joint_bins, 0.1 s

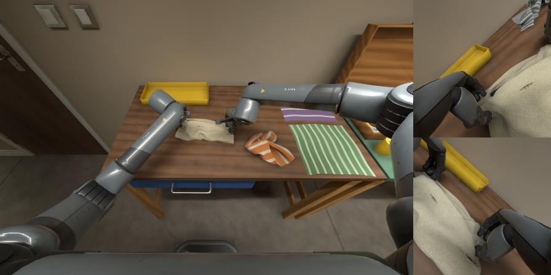R joints 78 54 -91 91 -127 48 -110, 612 -106 867, 1 0 -100, 100 5 1, 21, tips 17 28 123, 25 66 125, 6 65 125, -14 65 121. L joints 30 22 -30 90 17 -71 30, 655 121 867, 0 0 -100, -99 16 0, 34, tips 17 -22 123, 26 -73 125, 6 -72 124, -15 -73 121. Torso joints 668. Base. Head 0 52. Camera 124 0 1416, 62 0 -79, 0 -100 0

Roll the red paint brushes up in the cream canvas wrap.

128 130 128 133 126 127 129 57 128 128 128 128 128 128 128 128 128 128 128 128 124 130 127 135 125 126 133 99 128 128 128 128 128 128 128 128 128 128 128 128 128 128 128 128 128 128
